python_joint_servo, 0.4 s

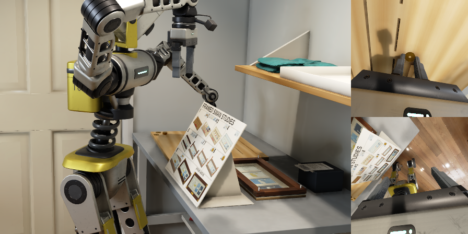R joints 147 43 -106 114 -44 97 -113, 303 -157 435, 0 0 -100, 0 -100 0, 110. L joints 61 104 -106 79 -71 48 -93, 174 651 30, 0 0 -100, -86 -51 0, 24. Torso joints 450. Base. Camera 750 -1550 600, -31 93 -20, 95 32 3
right.servo_j([2.568, 0.757, -1.858, 1.981, -0.760, 1.694, -1.974])
right.gripper.move(0.110)
left.servo_j([1.062, 1.817, -1.856, 1.386, -1.234, 0.841, -1.617])
left.gripper.move(0.024)
torso.move(0.450)
base.move(0.000, 0.000, 0.000)

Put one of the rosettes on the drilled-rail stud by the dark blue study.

right.servo_j([2.567, 0.756, -1.859, 1.979, -0.761, 1.694, -1.974])
left.servo_j([1.049, 1.879, -1.737, 1.483, -1.305, 0.947, -1.564])
left.gripper.move(0.020)
